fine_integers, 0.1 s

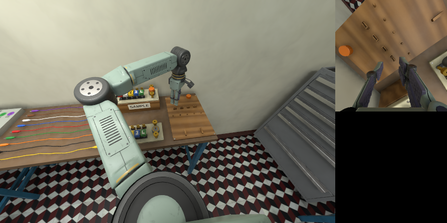R 732 -121 78, -1 1 -100, -80 60 2, 40. Base. Head -7 47. Camera 235 -10 516, 68 -8 -73, -12 -99 0
73207,-12137,7765,13991,-28055,-212,3976,0,0,0,-1193,8192

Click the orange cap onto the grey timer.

77966,-17599,7775,18343,-25581,-35,3977,-4,-7,-2,-1185,8168
